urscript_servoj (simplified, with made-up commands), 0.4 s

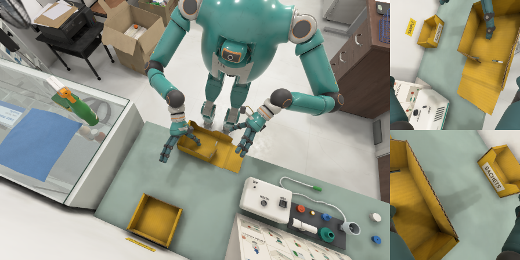R joints 52 33 -30 101 31 -67 75, 618 -83 903, 68 34 -65, 71 -52 47, 126, tips 0 -100 127, 12 101 130, -12 102 129. L joints 49 51 -28 124 -135 65 -116, 533 99 982, 65 -48 -58, -73 -20 -65, 126, tips 0 103 126, 12 -102 129, -12 -102 129. Torso joints 461. Base. Camera 847 40 1651, -42 -13 -90, -31 95 1
right: servoj([0.8989, 0.5785, -0.5152, 1.7697, 0.5489, -1.1653, 1.3012])
right: rq_move(0)
right: set_thumb([0.000, -0.100, 0.127])
right: set_index([0.012, 0.101, 0.130])
right: set_middle([-0.012, 0.102, 0.129])
left: servoj([0.8625, 0.8905, -0.4949, 2.1595, -2.3480, 1.1373, -2.0231])
left: rq_move(0)
left: set_thumb([0.000, 0.103, 0.126])
left: set_index([0.012, -0.102, 0.129])
left: set_middle([-0.012, -0.102, 0.129])
set_torso([0.461])
set_base([0.000, 0.000, 0.0000])

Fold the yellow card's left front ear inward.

right: servoj([0.8839, 0.5708, -0.5378, 1.7799, 0.4735, -1.1514, 1.3113])
right: set_thumb([0.000, -0.107, 0.120])
right: set_index([0.012, 0.102, 0.128])
right: set_middle([-0.012, 0.102, 0.128])
left: servoj([0.8334, 0.8519, -0.5457, 2.0132, -2.3694, 1.0047, -2.1185])
left: set_index([0.012, -0.103, 0.128])
set_torso([0.460])
